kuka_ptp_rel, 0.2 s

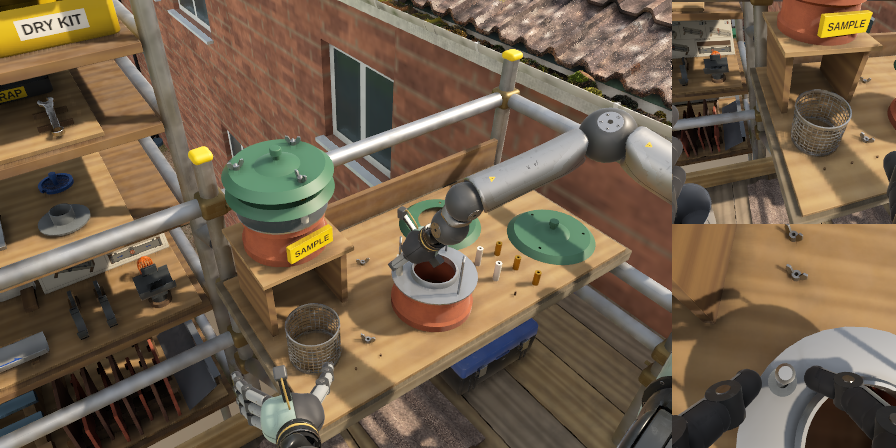R joints 104 10 -121 82 -57 -18 -109, 715 -63 170, 58 -7 -81, -1 -100 8, 27, tips 0 -24 145, 23 99 133, 0 21 146, -23 99 133. L joints -1 47 37 116 -72 -5 155, 560 403 304, 81 -43 -40, -47 -88 0, 126, tips 0 76 145, 23 -74 147, 0 -74 147, -23 -74 147. Torso joints 739. Base. Camera 107 667 1052, 59 -51 -63, -67 -74 -4

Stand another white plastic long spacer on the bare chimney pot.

R: SET_index({index_x 0.0, index_y 3.4, index_z -3.6})
R: SET_ring({ring_x 0.0, ring_y 3.4, ring_z -3.6})
